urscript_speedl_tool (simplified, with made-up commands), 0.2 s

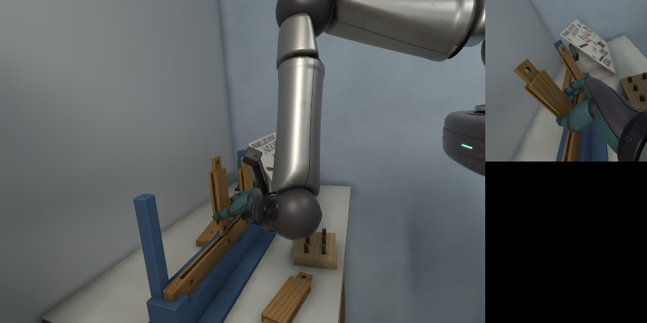R -60 224 552, -82 39 43, 46 -1 89, 37, tips 15 20 124, 24 71 125, 5 72 125, -10 43 56, -22 42 51. Base. Camera 377, -2 21 98, 100 9 0

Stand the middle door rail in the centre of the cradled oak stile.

speedl(in_tool([-0.017, 0.000, 0.006, 0.00, 0.00, 0.00]), a=5)
rq_move(197)
set_thumb([0.000, 0.000, 0.000])
set_index([0.000, 0.000, 0.000])
set_middle([0.000, 0.000, 0.000])
set_ring([0.000, 0.000, 0.000])
set_little([0.000, 0.000, 0.000])
set_base([0.000, 0.000, 0.00])
